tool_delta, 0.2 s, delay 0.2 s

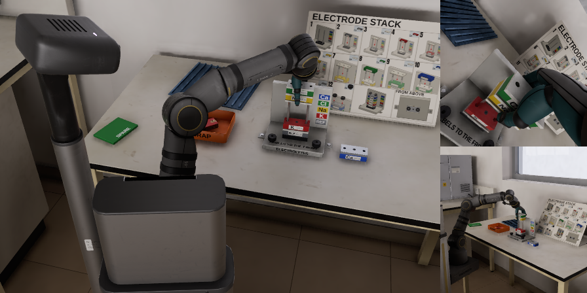R 209 694 1130, 3 100 -1, 26 0 96, 35, tips 13 15 104, 18 62 105, 3 63 105. Base. Camera 843, 0 61 80, 100 1 0

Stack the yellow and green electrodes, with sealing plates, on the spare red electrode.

R501500511500500500486t501517497i500489498m500495499 B500500500
